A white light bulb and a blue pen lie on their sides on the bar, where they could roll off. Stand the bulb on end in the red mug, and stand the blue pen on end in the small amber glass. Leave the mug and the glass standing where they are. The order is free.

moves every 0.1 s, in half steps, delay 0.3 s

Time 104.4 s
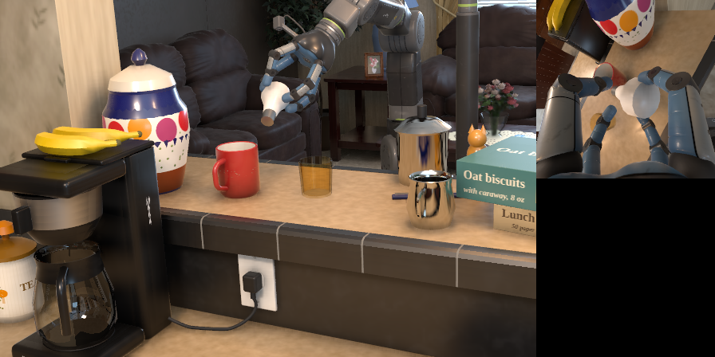C516 R502568652432565466549575545061t500464644i540494645m494541645r468500644e580553754

R487492469532472518500
R487492469532472518500e505510456
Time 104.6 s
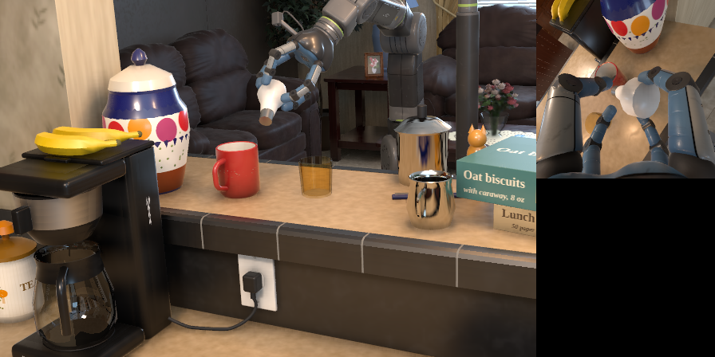C516 R500567648431564466537572559061t500464644i540494645m494541645r468500644e581554748

R487492469532472520500
R485494468532472520500
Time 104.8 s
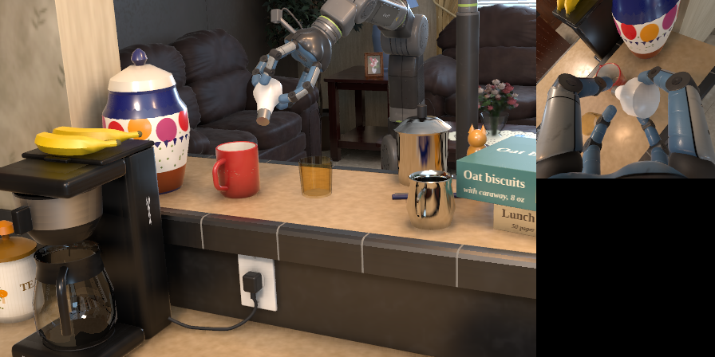C516 R499566646431563466531569566061t500464644i540494645m494541645r468500644e581555746

R485496468533472521500
R484498470534472519500e485512468
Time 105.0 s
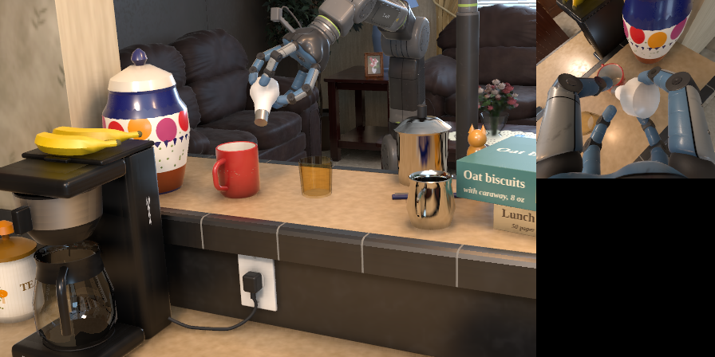C516 R498566644430563466521563574061t500464644i540494645m494541645r468500644e581555742

R487498469534472519500e479512473
R486498471532472518500e476512476
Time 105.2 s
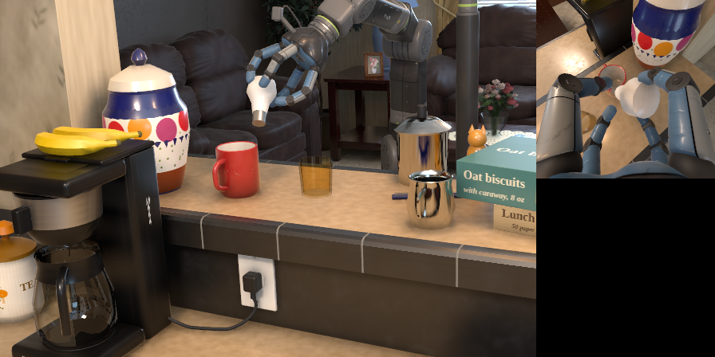C516 R497565641429562466511557581061t500464644i540494645m494541645r468500644e581556739

R486500471532472518500e478512475
R486502471534472519500e478512475
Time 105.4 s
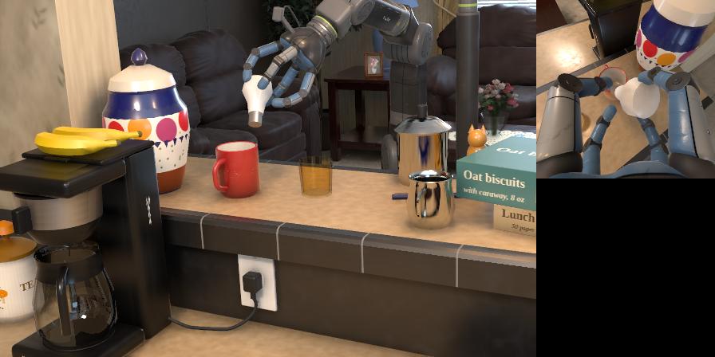C516 R495565638428561467498546589061t500464644i540494645m494541645r468500644e579558734

R486504471534474519500e478514477
R487504473534474519500
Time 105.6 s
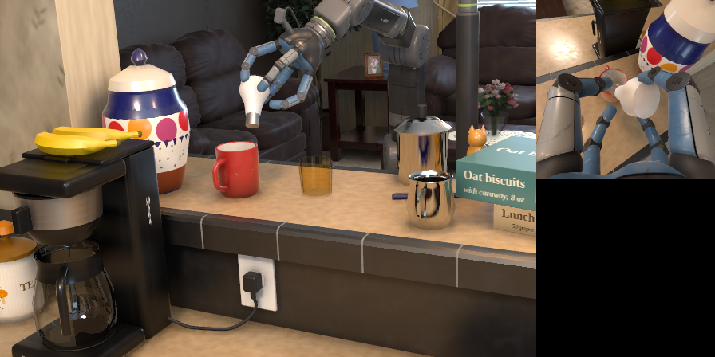C516 R494565636428561467491539592061t500464644i540494645m494541645r468500644e578559733

R487506473532474518500
R489508476532474518500
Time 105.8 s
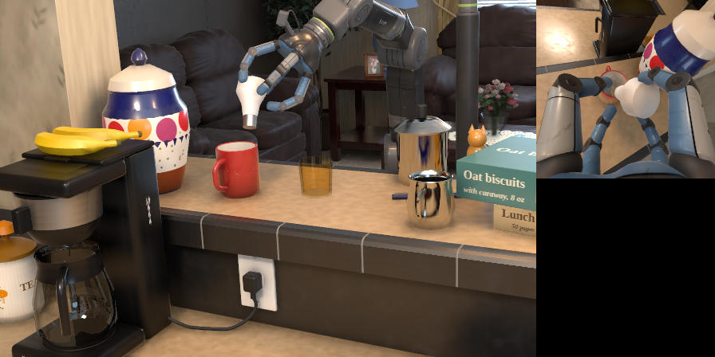C516 R492565633427560467479527594061t500464644i540494645m494541645r468500644e575560730

R491510476531476516500
R491510483523482513500
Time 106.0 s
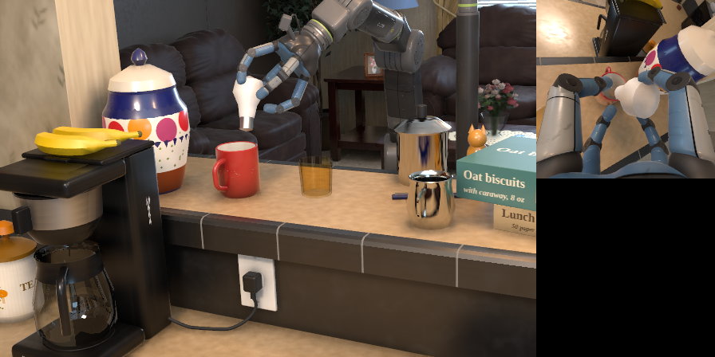C516 R492565631427559467473518594061t500464644i540494645m494541645r468500644e574561729

R493510488514488508500
R496508493507494504500
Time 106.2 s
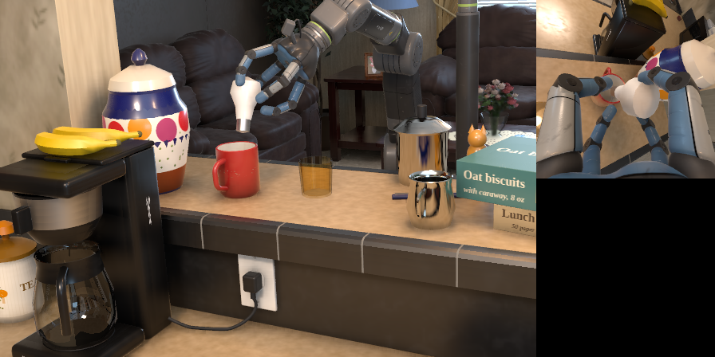C516 R491566628426559467464508593061t500464644i540494645m494541645r468500644e573562727

hold
hold
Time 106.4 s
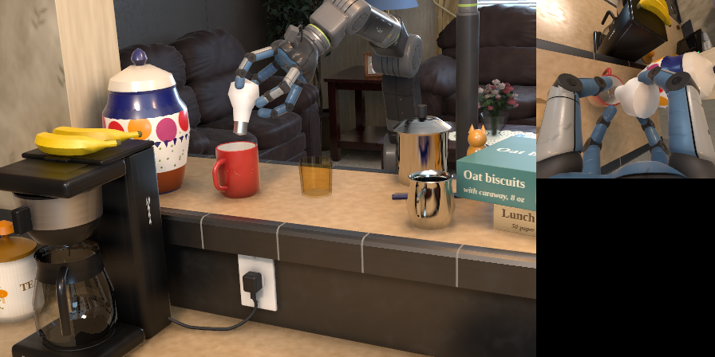C516 R490567627426558467459498591061t500464644i540494645m494541645r468500644e572563725

hold
R500504500502496499500
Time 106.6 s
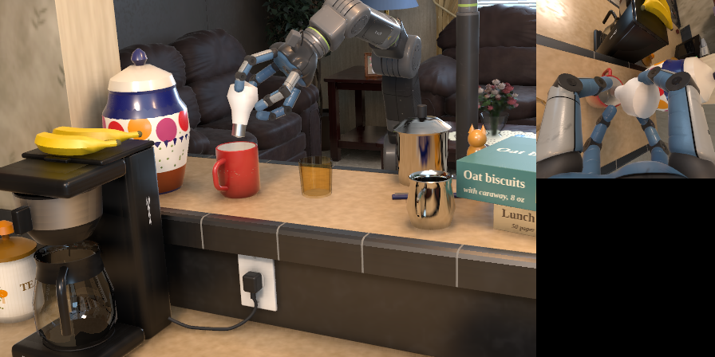C516 R489568626425558467456495590061t500464644i540494645m494541645r468500644e572563725

R500510500507492496500
R498522499516484490500
R494530498522478488500e464510495
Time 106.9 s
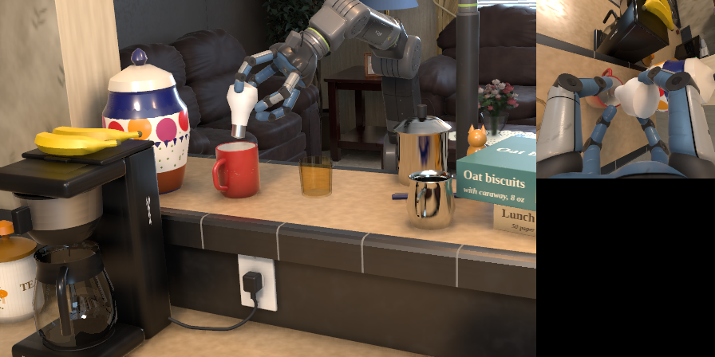C516 R489568626425558467456495590061t500464644i540494645m494541645r468500644e572564724

R494538498528472483500m506491498e452514494
R492540498528470483500e444520491
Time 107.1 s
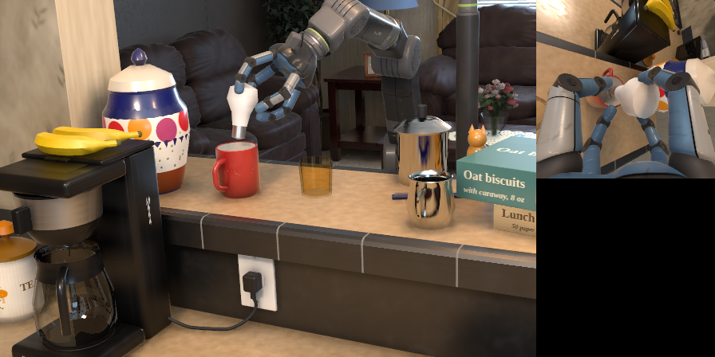C516 R489568626426559467454494589061t500464644i540494645m494541645r468500644e572563725

R494540498528468483500e448524486
R494540498526470485500e450526485
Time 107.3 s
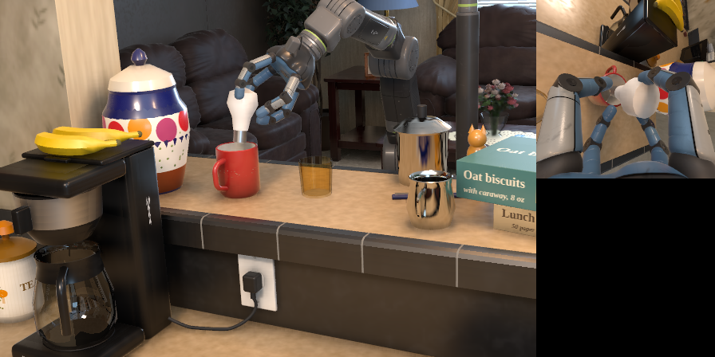C516 R489571626430563466449490586061t500464644i540494645m494541645r468500644e570564724

R494540498521474487500e460522488
R494538500516482490500e470514497
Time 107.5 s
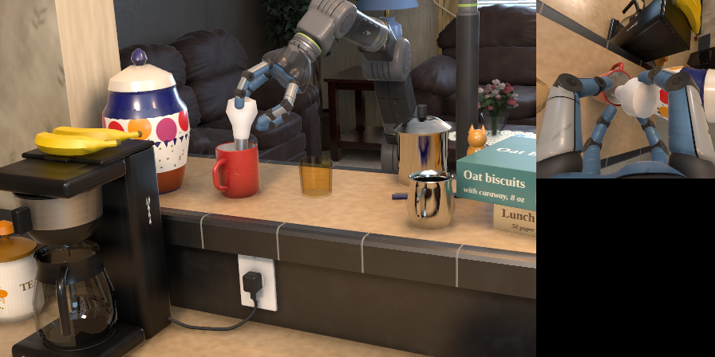C516 R489575625438571466439484578061t500464644i540494645m494541645r468500644e563567723

R496534501e481504507
R498530501
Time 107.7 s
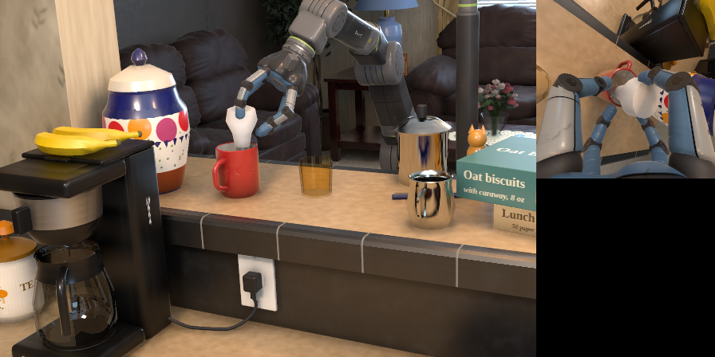C516 R489578625443575466433482572061t500464644i540494645m494541645r468500644e561568722

R500524500
R502518501
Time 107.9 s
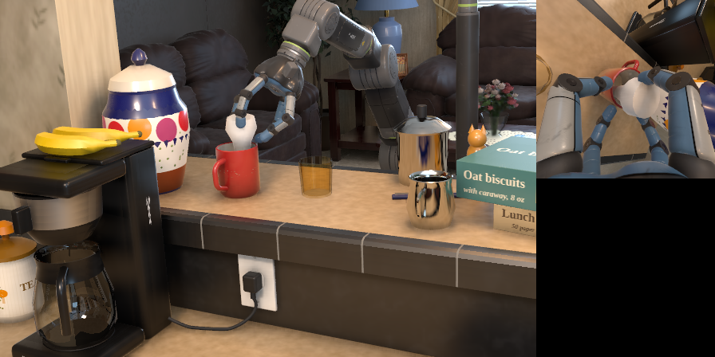C516 R488582625448578467428481567061t500464644i540494645m494541645r468500644e558569721

hold
hold
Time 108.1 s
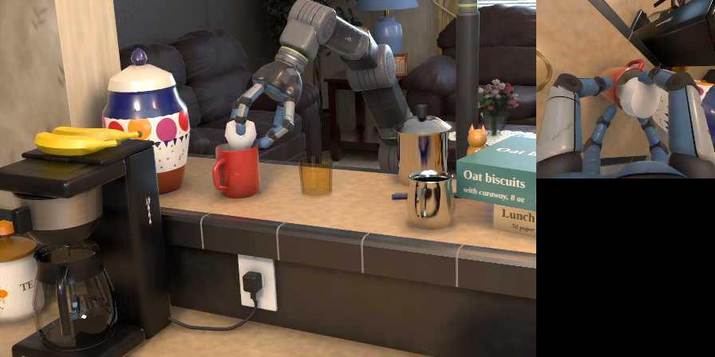C516 R488584625449579467427480566061t500464644i540494645m495541645r468500644e557569722

hold
Ri491503498m503490498e491502503
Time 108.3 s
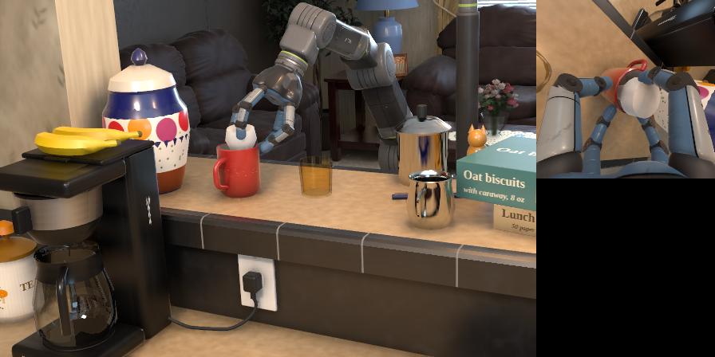C516 R488586625449579467427480566061t500464644i540494645m495541645r468500644e557568723

R500502500t500495501i497503499m503496499r494500501
R498500499t500486502i508503501m503507501r484500503
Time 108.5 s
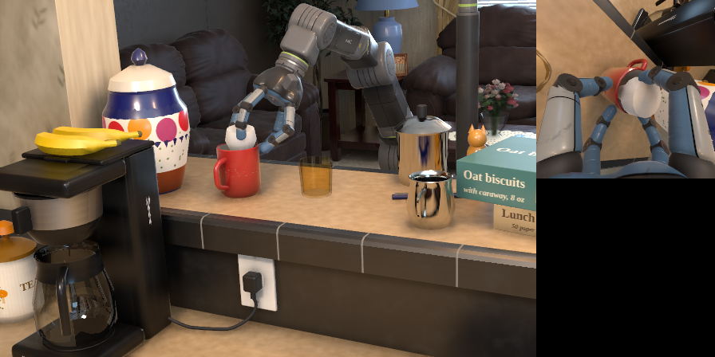C516 R488586625449579467427480566061t500464644i541494645m496541645r468500644e557568724

Rt500481502i515506501m503514501r477500502
Rt500485501i515506501m503515501r481500502
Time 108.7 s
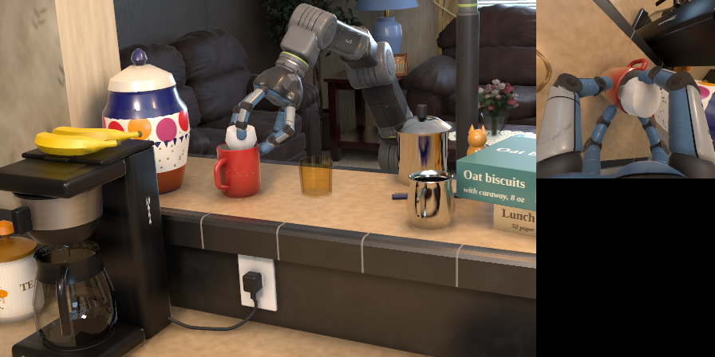C516 R488586625449579467427480566061t500464644i541494645m496541645r468500644e557568724

R500498500
Ri504502500m501505500
